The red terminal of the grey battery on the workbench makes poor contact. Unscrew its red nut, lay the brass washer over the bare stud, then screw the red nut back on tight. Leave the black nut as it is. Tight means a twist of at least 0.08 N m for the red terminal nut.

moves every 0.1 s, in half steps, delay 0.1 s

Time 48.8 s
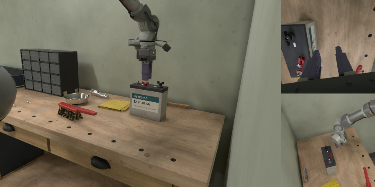C515 R507539459500600500464500407034e449436419

R500542387500532500500e514482456
R500544387500532500500e517490456
R500546387500530500500e518496455
R500546387499530502500
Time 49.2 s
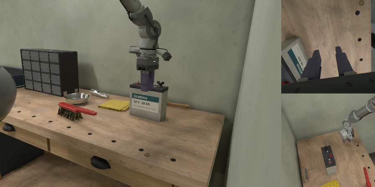C515 R507547439500600500446500416034e451432410

R500548389500530500500
R500548389500532500500
R499548388500532500500
R500550389500532500500
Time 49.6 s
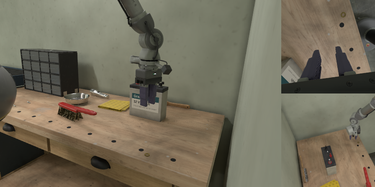C515 R507556418500600500430500429034e455432401

R499562399500528500500
R501576413500524500500
R498590441
R500596466500506500500
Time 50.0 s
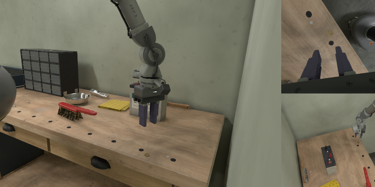C515 R507568400500600500419500442034e459439391

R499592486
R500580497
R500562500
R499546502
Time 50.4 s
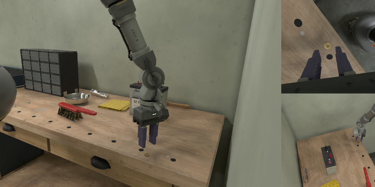C515 R507585397499600500418500443034e463453389

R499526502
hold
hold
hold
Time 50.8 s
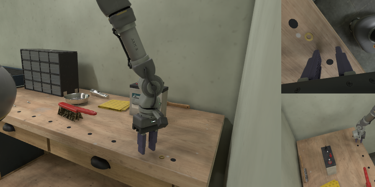C515 R507589398500600500418500443034e463459389

R514500496
R528500492
R543500487
R551502483
R551506486
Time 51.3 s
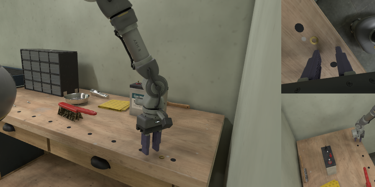C515 R511589396500600500418500443034e463462388

R544512488
R529516494
R514520496
R504516498
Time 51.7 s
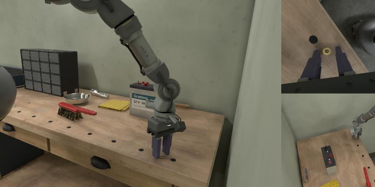C515 R520591394499600500418500443034e463470385

hold
hold
hold
R498502499498500499466
hold
